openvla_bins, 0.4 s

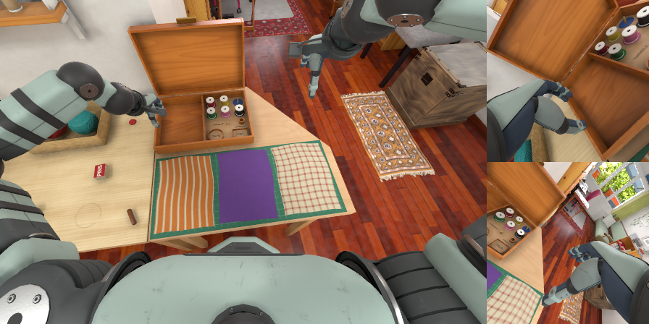R 145 -188 439, 0 47 88, 0 -88 47, 81, tips 13 -10 103, 18 89 104, 3 90 105, -11 90 102. L -277 -146 642, 1 47 88, 7 88 -47, 49, tips 12 -8 105, 20 -70 105, 6 -71 105, -8 -34 55. Base. Head 0 62. Camera 1368, 0 -47 -89

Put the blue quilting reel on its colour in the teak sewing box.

128 128 128 128 128 128 255 128 128 128 128 128 128 128 128 128 128 128 128 68 157 114 128 113 103 159 128 128 128 128 128 128 128 128 128 128 128 128 128 128 128 128 128
